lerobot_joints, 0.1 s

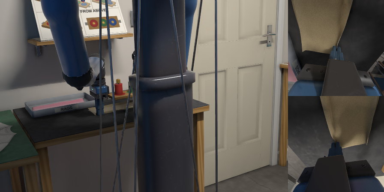R joints 5 8 92 0 -100 -94, 481 -254 18, 0 0 -100, 100 -3 0, 3. L joints -32 21 73 0 -94 -60, 488 -40 14, 0 0 -100, -100 3 0, 2. Torso joints 713. Base. Camera -940 496 474, 85 -45 -25, -48 -88 -5
{"right_j1.pos": 5.5, "right_j2.pos": 7.6, "right_j3.pos": 92.0, "right_j4.pos": -0.1, "right_j5.pos": -99.6, "right_j6.pos": -93.6, "right_grip.pos": 3, "left_j1.pos": -31.9, "left_j2.pos": 20.9, "left_j3.pos": 73.0, "left_j4.pos": 0.1, "left_j5.pos": -94.1, "left_j6.pos": -59.6, "left_grip.pos": 2, "t1.pos": 713.4, "forward.pos": 0.0, "left.pos": 0.0, "turn_left.pos": 0.0}

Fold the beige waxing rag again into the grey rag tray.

{"right_j1.pos": 5.6, "right_j2.pos": 5.9, "right_j3.pos": 97.6, "right_j4.pos": 0.3, "right_j5.pos": -98.6, "right_j6.pos": -93.6, "right_grip.pos": 0, "left_j1.pos": -32.7, "left_j2.pos": 19.2, "left_j3.pos": 79.6, "left_j4.pos": -2.5, "left_j5.pos": -94.8, "left_j6.pos": -59.1, "left_grip.pos": 0, "t1.pos": 712.8, "forward.pos": 0.2, "left.pos": 0.0, "turn_left.pos": 0.0}
